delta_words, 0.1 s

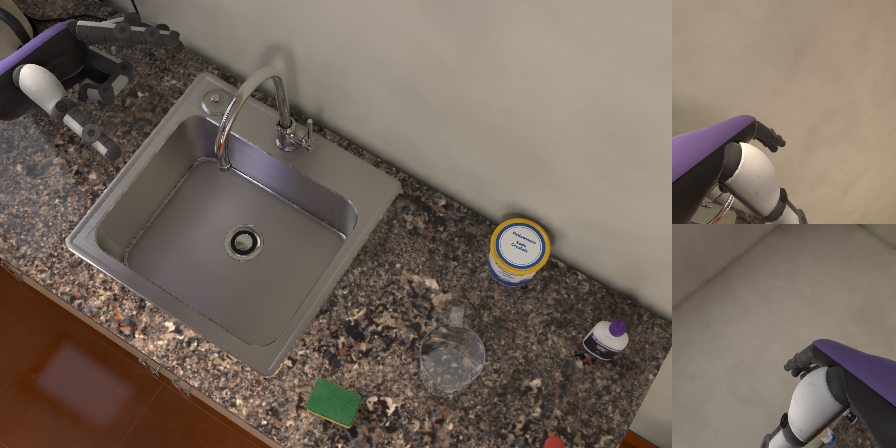R 23 1137 -62, -27 -3 96, 94 -24 25, 168, tips 26 -19 216, 37 182 218, 7 183 219, -22 184 213, -49 181 180. L -329 1187 702, 92 6 -40, -40 7 -91, 168, tips 26 18 216, 41 -180 219, 11 -182 219, -18 -70 115, -37 -68 105. Camera 2668, -2 93 38, 100 2 0

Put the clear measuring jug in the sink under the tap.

R right 0t500500500m500500500r500500500 L right 23 down 18 near 17 ccw 1 close 6t500496501i500503501m500503500r500500501l501500499
